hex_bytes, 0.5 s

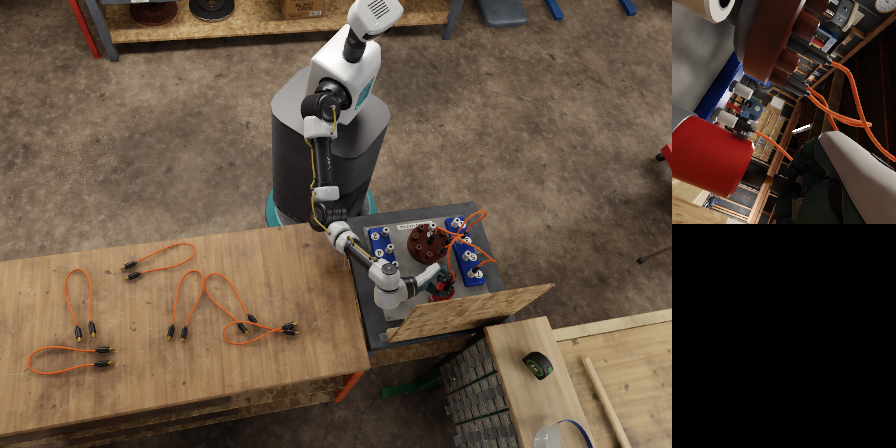R 495 1372 504, 94 16 -30, 32 -12 94, 1, tips 17 36 105, 18 59 107, 7 45 62, -10 44 56, -22 42 51. Base. Camera 2387, 9 89 45, 100 -10 0

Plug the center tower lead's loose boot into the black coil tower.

87A7E58097FA7D580CFFF8047F880C800800800800800800800800800800800800800800800
